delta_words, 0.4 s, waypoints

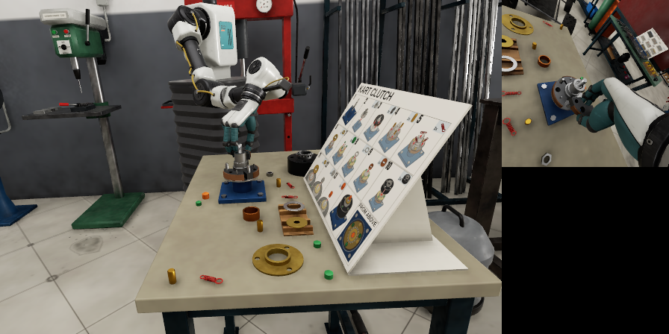R -36 233 816, 0 100 0, -73 0 -68, 22, tips 15 28 124, 23 64 126, 6 65 126, -11 43 55, -22 41 51. Base. Camera 1185, -2 32 95, 100 5 0

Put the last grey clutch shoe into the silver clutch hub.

R right 5 down 7 away 2 cw 13 close 15t503530488i498485495m499484493r500500500l500500500
